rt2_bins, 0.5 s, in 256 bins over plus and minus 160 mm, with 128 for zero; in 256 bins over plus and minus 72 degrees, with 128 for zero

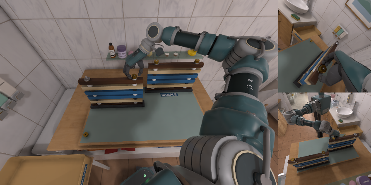R 505 -258 1146, 1 -1 -100, 30 95 0, 35, tips 15 22 124, 24 72 126, 7 72 125, -10 40 66, -22 40 59. Base. Head -32 50. Camera 118 -47 1520, 55 -34 -76, -53 -85 0

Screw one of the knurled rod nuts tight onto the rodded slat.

0 129 129 128 128 129 229 161 128 128 128 128 128 128 128 128 128 128 128 128 128 128 128 128 128 128 128 128
